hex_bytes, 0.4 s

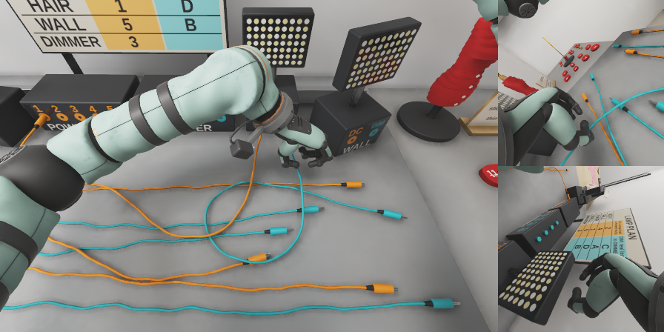R 53 133 474, 16 82 55, -96 0 27, 8, tips 14 25 90, 15 54 92, 5 36 63. L 98 344 263, 9 100 -1, -100 9 1, 6, tips 15 -26 90, 15 -53 90, 5 -37 62. Base. Head 0 34. Camera 1203, 0 79 61, 100 0 0

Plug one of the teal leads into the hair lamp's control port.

7FE8077EF800800800E5D80080080080080080080080080046D7F871A9B77F17FFE5A7F58478247F67CE8257FC801824800800800800800
